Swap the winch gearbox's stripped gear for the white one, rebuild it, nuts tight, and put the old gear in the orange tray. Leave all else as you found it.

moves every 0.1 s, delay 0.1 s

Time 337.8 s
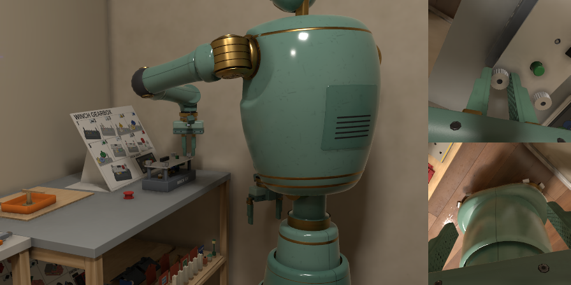C509 R546633643501600500588499548110e613567619 L477576667500600500402500520021e448507602

L500500500500559500500
L500500500501559500500
L500500500501559500500
L500500500500559501500
L500500500500560501500
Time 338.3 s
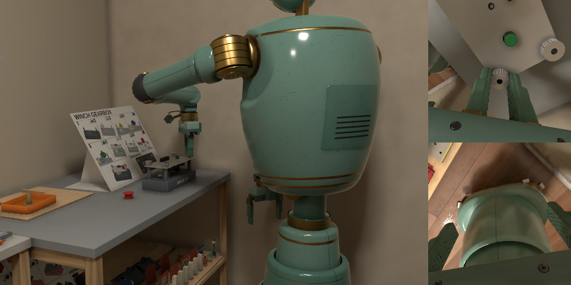C509 R546633643501600500588499548110e613567619 L477576667500600500475500597021e448512601

L500500500501560500500
L500500500501559500500
L500500500500559500500
L500500500500559500500
L500500500501559500500
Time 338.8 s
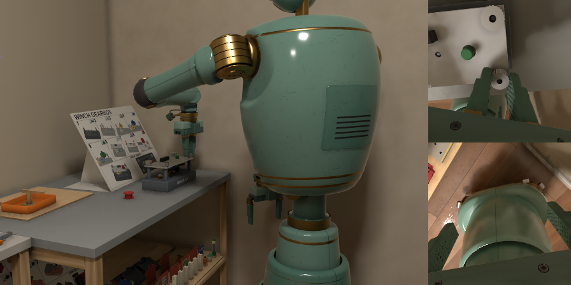C509 R546633643501600500588499548110e613567619 L477576667500600500583500556021e450516600

L500500500501560500500
L500500500500560500500
L500500500500559500500
L500500500500555500513
L500500500500535500500
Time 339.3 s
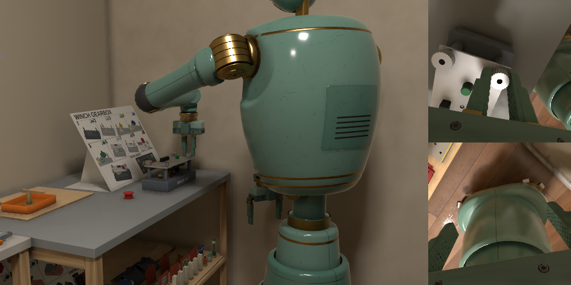C509 R546633643501600500588499548110e613567619 L477576667500600500592500460021e450519599

hold
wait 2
L500500500500500500500
hold
hold
L500500499500475500500
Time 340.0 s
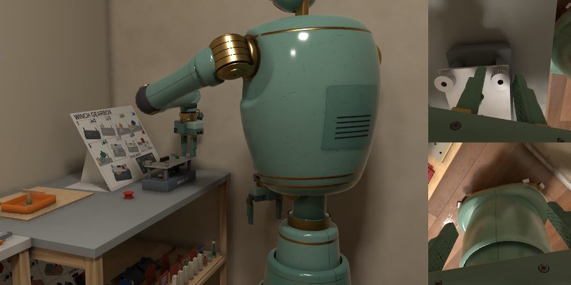C509 R546633643501600500588499548110e613567619 L476577667500600500575500434034e451520599

L500500499500450500500
L500500500500441500500
L501499500500441500500
L501499500500441500500
L501500499500441500500
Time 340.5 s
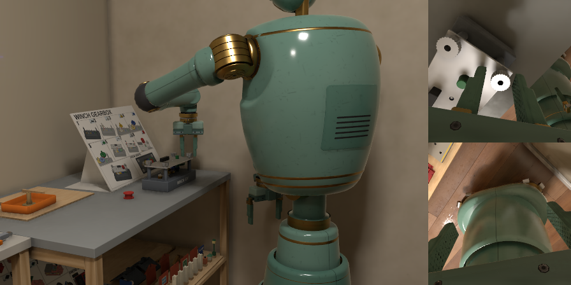C509 R546633643501600500588499548110e613567619 L476577667500600500600500509034e450518599

L500500499500440500500
L500500500500440500500
L500500500500441500500
L500500500500441500500
L500499500500441500500
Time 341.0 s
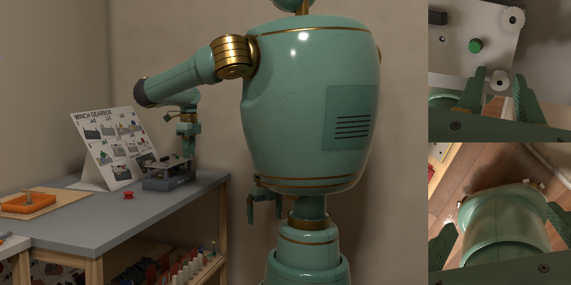C509 R546633643501600500588499548110e613567619 L476577667500600500525500597034e449514600

L500499499500441500500
L500499499500441500500e498489503
L501500499500440499500
L501499500500440499500
L500499500499441500500
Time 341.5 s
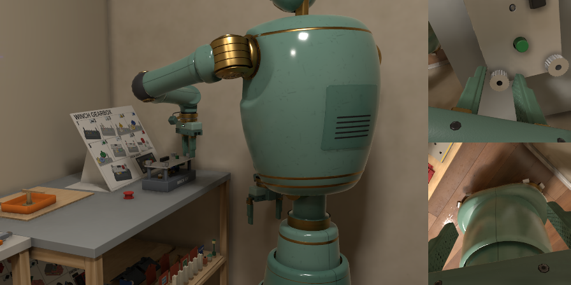C509 R546633643501600500588499548110e613567619 L476577667500600501431499573034e448510601

L500499500499441500500
L500500500500441500500
L500500500500441500500
L501500499500440500500
L501499500500440500500
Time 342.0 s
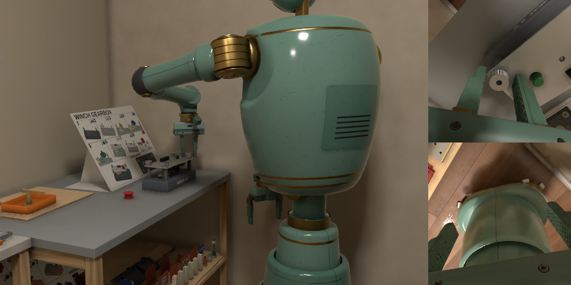C509 R546633643501600500588499548110e613567619 L476577667499600500405499470034e448506602

L500499500500445500466
L500499500501466500500
L500499499501488500500
hold
L500499499500504500500
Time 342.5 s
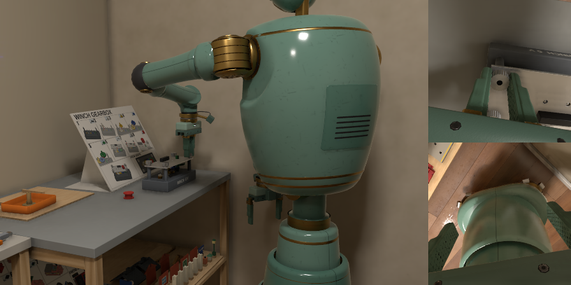C509 R546633643501600500588499548110e613567619 L476577667499600500452500412021e447503603

L500499499500525500500
L500500499500548500500
L500500499500558500500
L500500499500559500500
L500500499500559500500
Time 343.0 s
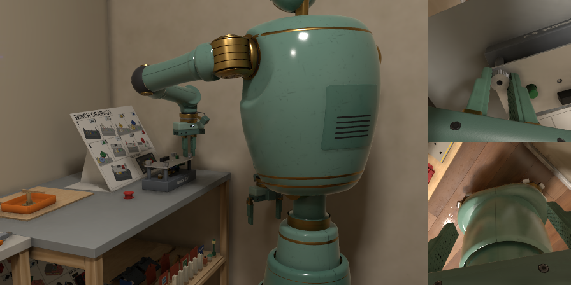C509 R546633643501600500588499548110e613567619 L476577667500600500411500454021e448506602

L500500499500559500500
L500500499500559500500
L500500499500559500500
L500500499500560500500
L500500499500560500500
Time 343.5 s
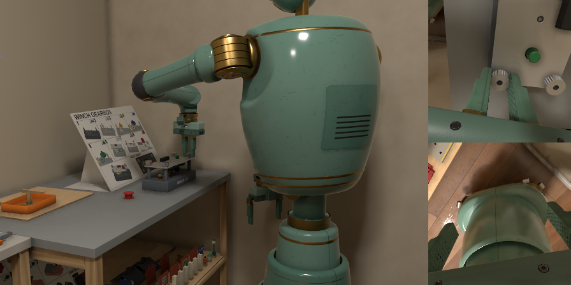C509 R546633643501600500588499548110e613567619 L477577667500600500420500560021e448510601

L500500499500559501500
L500500499500559501500
L500500500500559500500
L500500500500559500500
L500500500500560500500
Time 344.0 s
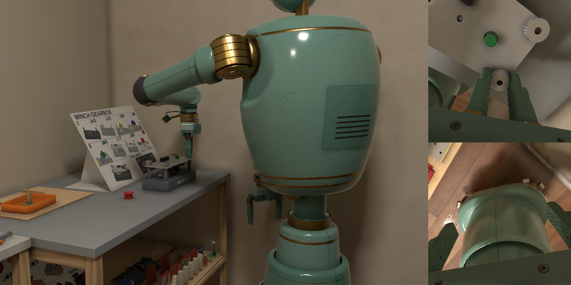C509 R546633643501600500588499548110e613567619 L477577667500600500519500598021e449514600

L500500500500560500500
L500500500500559500500
L500500500501559500500
L500500500501559500500
L500500500500559500500
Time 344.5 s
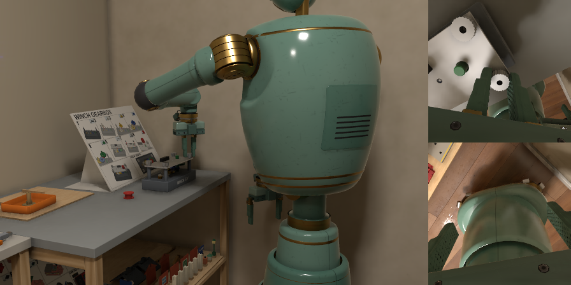C509 R546633643501600500588499548110e613567619 L477577667500600500597500525021e450517599

L500500500500560500500
L500500500500556500513
L500500500500534500500
L500500500500512500500
hold
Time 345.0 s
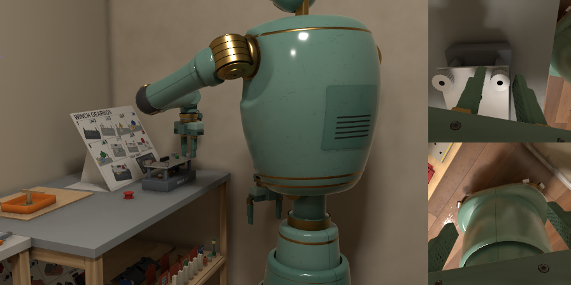C509 R546633643501600500588499548110e613567619 L476577667500600500575500434034e451520599

L500499499
hold
hold
hold
L500500500501475500500
L501500500500450500500
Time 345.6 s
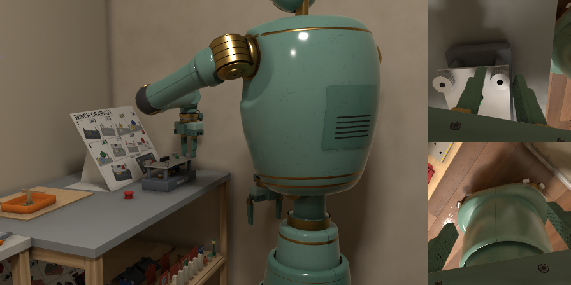C509 R546633643501600500588499548110e613567619 L476577667500600500578500437034e451520599

L501499500500441500500
L501499500500441500500
L500499500500441500500
L500499500500441500500
L500499500500440500500
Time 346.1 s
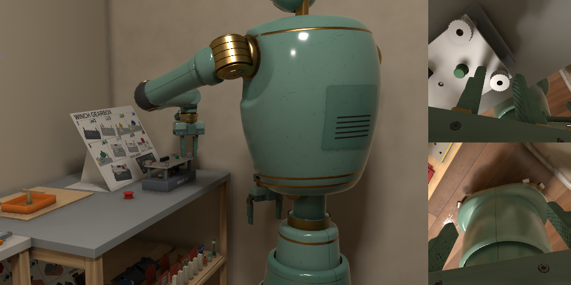C509 R546633643501600500588499548110e613567619 L476577667500600500591500541034e450517600

L501499499500440500500
L501500499500441500500
L500500500500441500500
L500499500500441500500
L500499500500441500500
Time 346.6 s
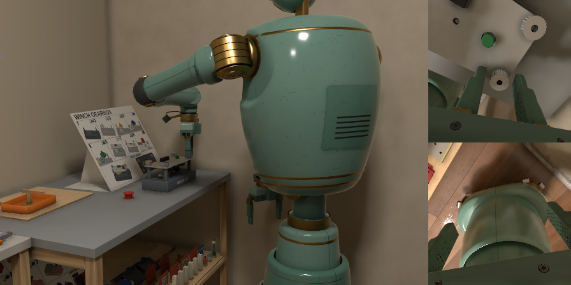C509 R546633643501600500588499548110e613567619 L477577667500600500492500600034e449513600

L500499500500441500500e498490502
L500500499500440499500
L500500499500440499500
L500500499500441500500
L500499500500441500500
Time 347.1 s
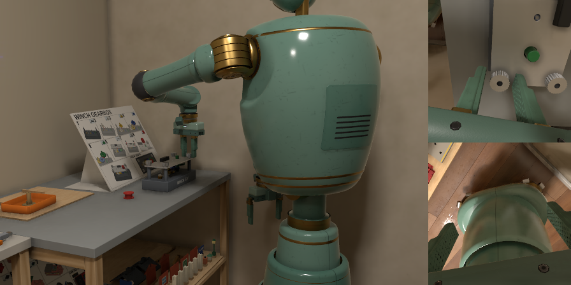C509 R546633643501600500588499548110e613567619 L476577667500600500411500546034e448510601

L501499500500441500500
L501499500500441500500
L500499500500441499500
L500500500500440499500
L500499500500444500466
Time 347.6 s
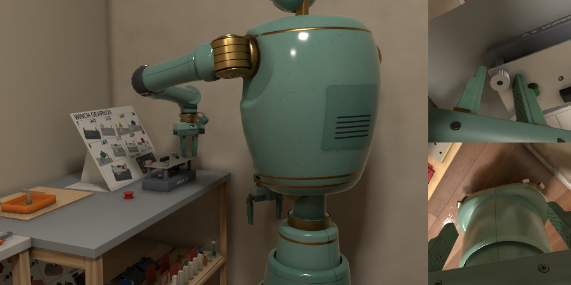C509 R546633643501600500588499548110e613567619 L476577667500600500427500431034e448505602

L501500499500466500500
L501500499500488500500
hold
L501500500500505500500
L501500500500526500500
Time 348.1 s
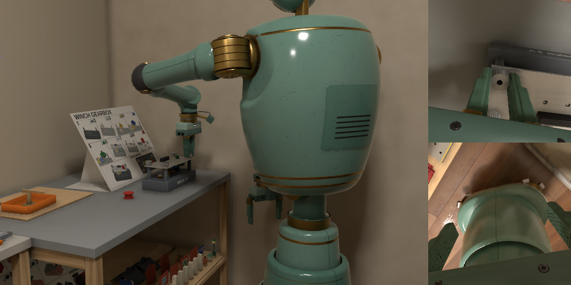C509 R546633643501600500588499548110e613567619 L476577667499600500451500413021e448504603

L501500500500547500500
L501500499500557500500
L501500499500560500500
L500500499500560500500
L500500499500560500500
